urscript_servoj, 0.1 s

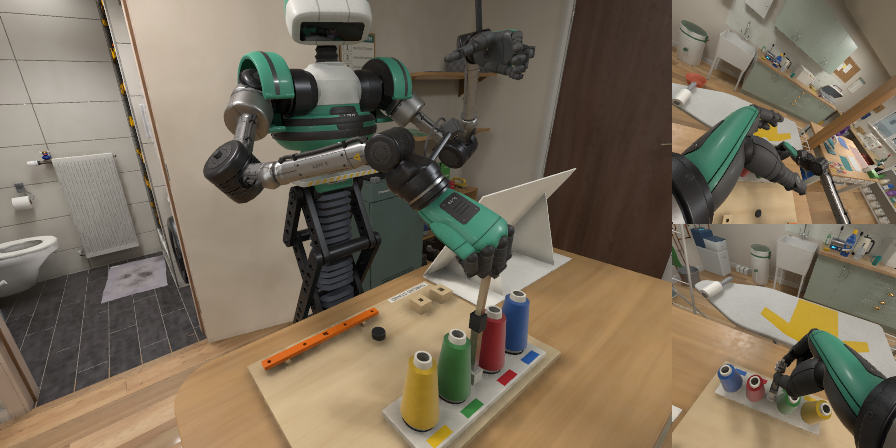R joints 50 33 -41 78 55 -60 34, 625 -148 232, -1 42 -91, 100 0 -1, 0, tips 16 36 124, 16 54 126, 7 45 63, -10 43 56, -22 42 51. L joints 41 26 -17 127 49 -72 91, 468 25 531, 16 -94 -29, -98 -18 4, 96, tips 15 12 123, 21 -106 124, 4 -106 125, -13 -107 122, -28 -104 102. Torso joints 428. Base. Camera 842 -545 464, -78 51 -36, 56 83 -5
servoj([0.8777, 0.5779, -0.7191, 1.3638, 0.9583, -1.0494, 0.5960]) # right
rq_move(255) # right
set_thumb([0.016, 0.036, 0.124]) # right
set_index([0.016, 0.054, 0.126]) # right
set_middle([0.007, 0.045, 0.063]) # right
set_ring([-0.010, 0.043, 0.056]) # right
set_little([-0.022, 0.042, 0.051]) # right
servoj([0.7182, 0.4505, -0.2904, 2.2098, 0.8632, -1.2652, 1.5847]) # left
rq_move(0) # left
set_thumb([0.015, 0.012, 0.123]) # left
set_index([0.021, -0.106, 0.124]) # left
set_middle([0.004, -0.106, 0.125]) # left
set_ring([-0.013, -0.107, 0.122]) # left
set_little([-0.028, -0.104, 0.102]) # left
set_torso([0.428])
set_base([0.000, 0.000, 0.0000])

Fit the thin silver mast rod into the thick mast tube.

servoj([0.8709, 0.5747, -0.7205, 1.3562, 0.9556, -1.0390, 0.5912]) # right
set_thumb([0.017, 0.050, 0.119]) # right
set_index([0.019, 0.039, 0.120]) # right
set_ring([-0.010, 0.043, 0.055]) # right
set_little([-0.022, 0.041, 0.051]) # right
